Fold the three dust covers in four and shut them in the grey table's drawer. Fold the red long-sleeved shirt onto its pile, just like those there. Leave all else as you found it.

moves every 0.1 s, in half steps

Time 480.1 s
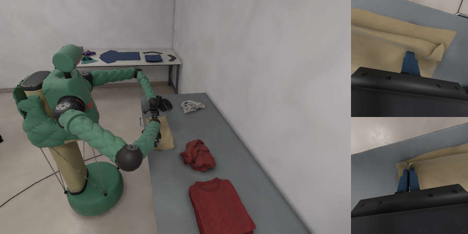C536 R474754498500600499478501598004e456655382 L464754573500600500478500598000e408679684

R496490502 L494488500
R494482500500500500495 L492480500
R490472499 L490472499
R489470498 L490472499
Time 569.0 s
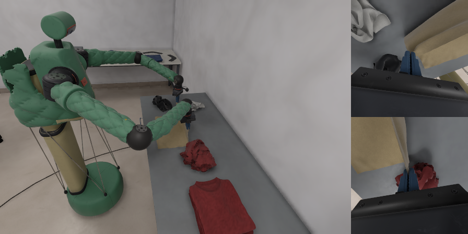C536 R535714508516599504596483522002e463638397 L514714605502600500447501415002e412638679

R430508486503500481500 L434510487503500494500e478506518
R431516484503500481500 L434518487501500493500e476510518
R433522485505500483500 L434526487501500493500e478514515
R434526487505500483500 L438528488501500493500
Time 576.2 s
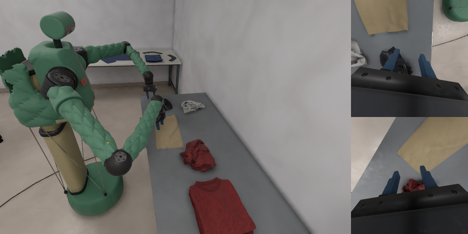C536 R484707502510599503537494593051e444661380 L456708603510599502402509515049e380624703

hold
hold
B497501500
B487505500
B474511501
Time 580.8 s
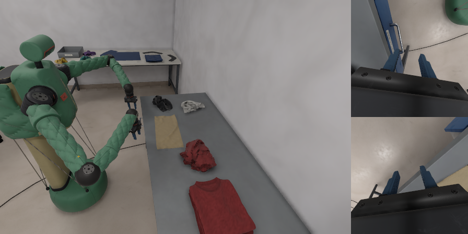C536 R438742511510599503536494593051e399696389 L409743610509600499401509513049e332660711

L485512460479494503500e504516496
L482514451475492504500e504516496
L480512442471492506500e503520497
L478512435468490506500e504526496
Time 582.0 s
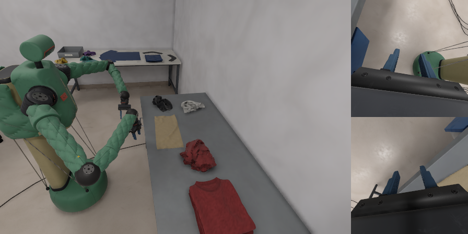C536 R438743511510599503536494593051e399696389 L398745569508570429404486475049e328674711

L501464436443460522500e484546497
L508460449443456522500e481546497
L516460461443452524500e481544497
L524464476446450524500e480548495
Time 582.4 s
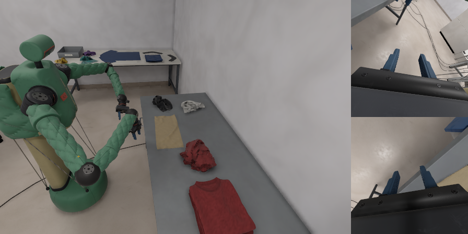C536 R438743511510599503536494593051e399696389 L399738558523541412419459459049e324681711

L532468488446448527500e477550496
L534474504451446528500e473554494
L536484516452444530500e470556495
L536496532455444529500e470552495
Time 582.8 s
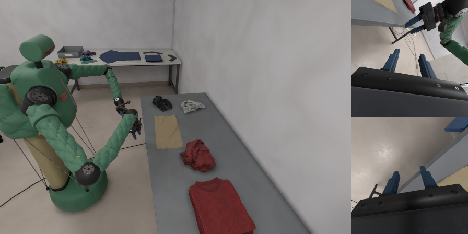C536 R438743511510599503536494593051e399696389 L406733559551518416447429453049e320688711

L534504543455442529500
L531518555459442531500
L523530561463442529500
L518538567469444529500
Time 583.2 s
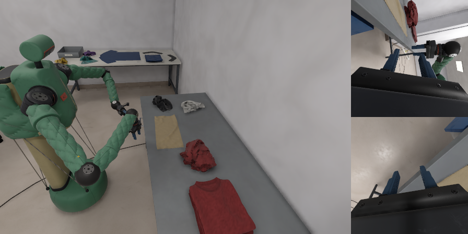C536 R438743511510599503536494593051e399696389 L413736569577510437482409462049e313697710

L508546572471442530500e481530494
L500550575475444528500e483526495
L489554573479448527500e481526494
L481558572482450527500e481526494
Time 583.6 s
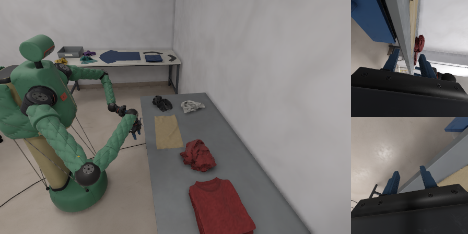C536 R438743511510599503536494593051e399697389 L414747584593520468513403479049e308702710

L477556568484454524500e484522494
L470554564488456522500e484522494
L465552560491460522500e485520492
L463548553493462520500e488518495
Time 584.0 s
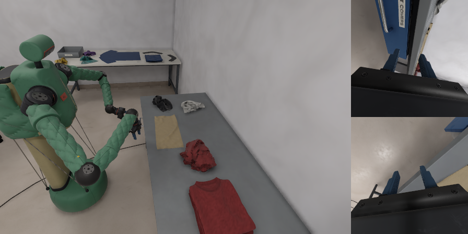C536 R438743511510599503536494593051e399696389 L408759597594534495533406495049e303706709

L464542546495468517500e491516495
L464534540495472514500e490512496
L467530534496476513500
L470522527499480510500
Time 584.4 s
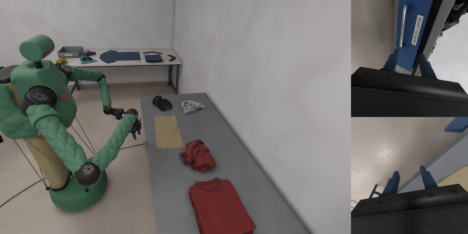C536 R438742511510599503536494593051e399696389 L401767606589544511543410506049e300708709

L477518520500484508500
L482512514499488507500
L491504508
L495500503
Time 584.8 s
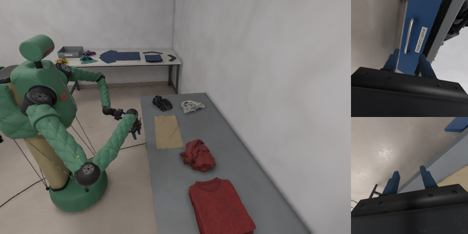C536 R438743511510599503536494593051e399696389 L398770609586548519547412511049e299710708

hold
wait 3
L497496497
hold
hold
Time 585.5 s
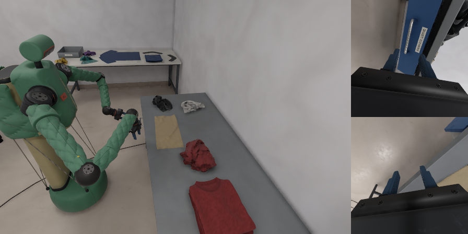C536 R438743511510599503536494593051e399696389 L397770609586548519547412511049e299710708

hold
L512506505
L527516508
L546528512500498500500
L560536514500498500496e537512485
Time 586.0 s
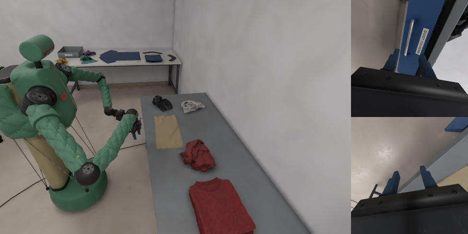C536 R438743511510599503536494593051e399696389 L403773611586548519547412511049e301711707

L567538515e542512484
L565538515503500500495e539512484
L550532513
L537520509500500500500
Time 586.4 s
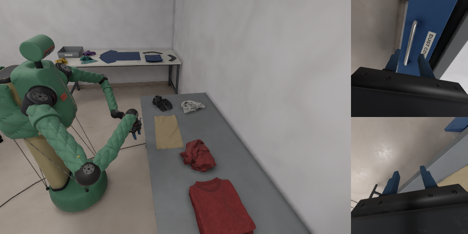C536 R438743511510599503536494593051e399696389 L416781614586548520547412510044e307713704

L519510506
hold
hold
hold
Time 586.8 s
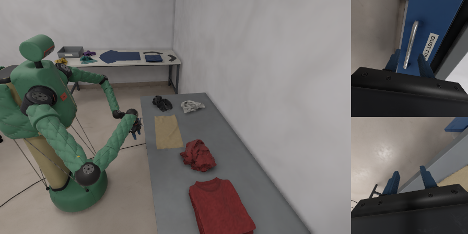C536 R438743511510599503536494593051e399696389 L418783614585548520547412511044e308714704

L507502501500500500497
L519508503
L529514507
L534518507500500500491
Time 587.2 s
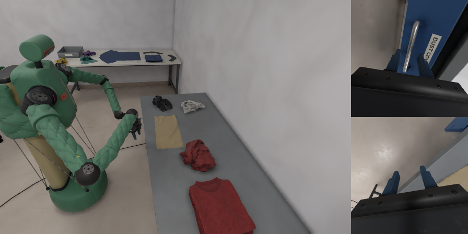C536 R438743511510599503536494593051e399696389 L423785615585548520547412511032e310715703

L530516508
L524510506
L511504502
hold
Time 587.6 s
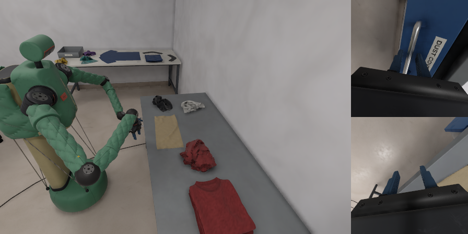C536 R438743511510599503536494593051e399696389 L427788616585548520547412511032e312716701

hold
L497496500500500500468
hold
hold
hold
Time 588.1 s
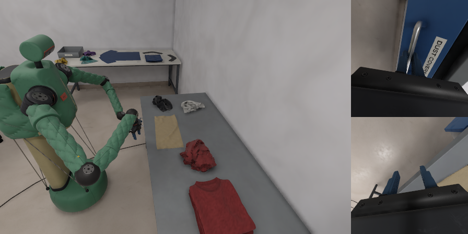C536 R438743511510599503536494593051e399696389 L427788616585548520547412511012e312716701

hold
hold
L487496496e506498500
L473496494e499498501
L451496489e486500504
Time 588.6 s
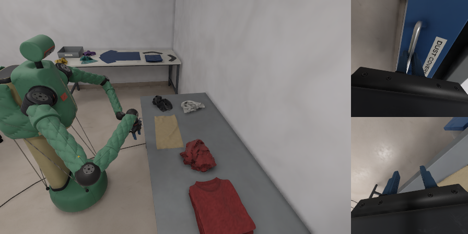C536 R438743511510599503536494593051e399696389 L424788616585548520547412511012e312715702

L435496485e478504504
L428496484e473504506
L431498484e475506504
L433498485e475504504
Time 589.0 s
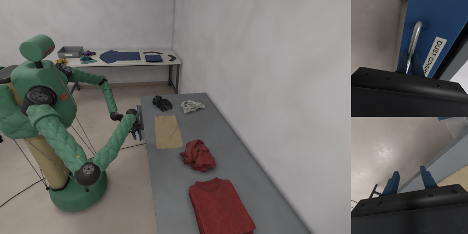C536 R438742511510599503536494593051e398696388 L411788613585548520547412511012e306716703

L433498485e476502506
L433498485e478502504
L433498485
L433498485
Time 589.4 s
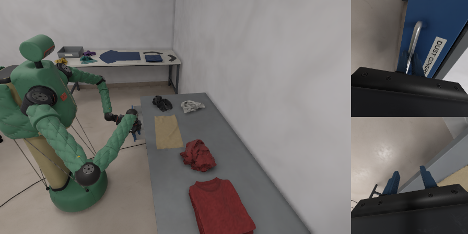C536 R438743511510599503536494593051e399696389 L398788610586548520546412511012e300717704

L434498487
L431498487
L431498487e479502503
L431498487e480500504
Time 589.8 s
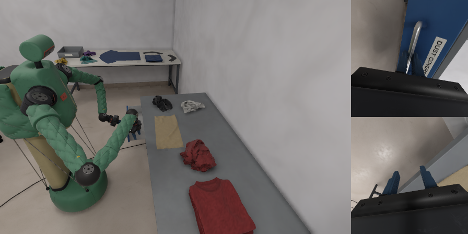C536 R438743511510599503536494593051e399696389 L386788607586548520546412511012e294718705

L431498487
L433498488
L433498488
L433498488
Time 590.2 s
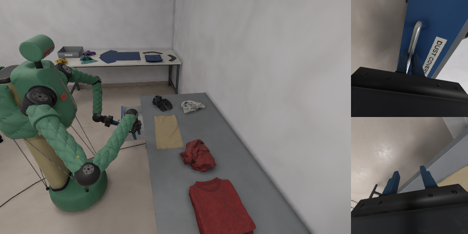C536 R438743511510599503536494593051e399696389 L371788603586548519546412511012e288719705

L436498488e482502500
L446498492e487502499
L457498494e490502499
L474498499
